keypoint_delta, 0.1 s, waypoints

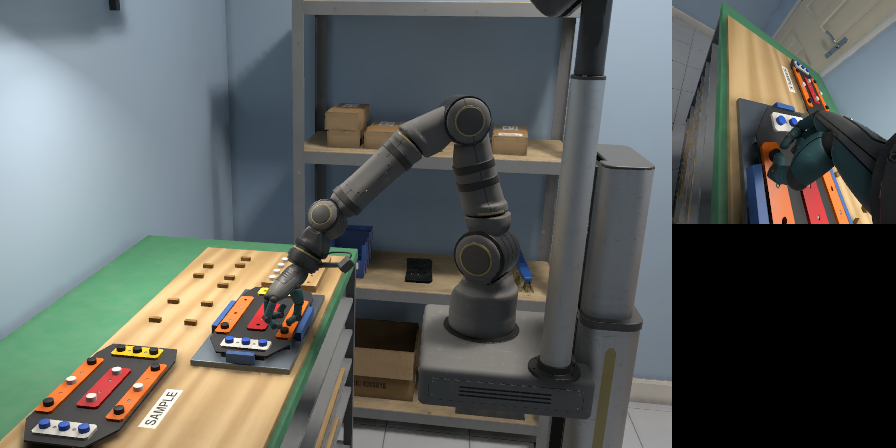R -92 555 1146, 0 100 0, -82 0 -57, 2, tips 15 28 91, 15 49 92, 5 36 62. Base. Camera 608, 0 30 96, 100 -1 0

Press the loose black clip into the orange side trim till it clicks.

R500503501497499497505499502t500503500i500493500m500500499 B500500500
